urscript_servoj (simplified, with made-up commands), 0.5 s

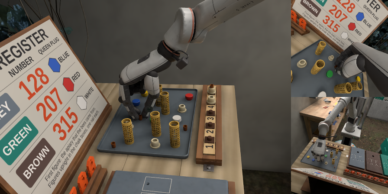R joints 20 27 95 36 32 -71, 737 -146 27, 7 1 -100, 99 15 8, 3, tips 21 52 177, 34 77 178, 9 75 177, -14 57 88, -30 57 79. Torso joints 431. Camera 479 542 498, 28 -82 -50, -96 -27 -9
servoj([0.3464, 0.4642, 1.6621, 0.6232, 0.5543, -1.2350])
rq_move(249)
set_thumb([0.021, 0.052, 0.177])
set_index([0.034, 0.077, 0.178])
set_middle([0.009, 0.075, 0.177])
set_ring([-0.014, 0.057, 0.088])
set_little([-0.030, 0.057, 0.079])
set_torso([0.431])

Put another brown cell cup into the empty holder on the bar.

servoj([0.3521, 0.3877, 1.6553, 0.4960, 0.6149, -1.1120])
rq_move(255)
set_thumb([0.021, 0.055, 0.176])
set_index([0.033, 0.075, 0.178])
set_ring([-0.014, 0.058, 0.086])
set_little([-0.030, 0.057, 0.078])
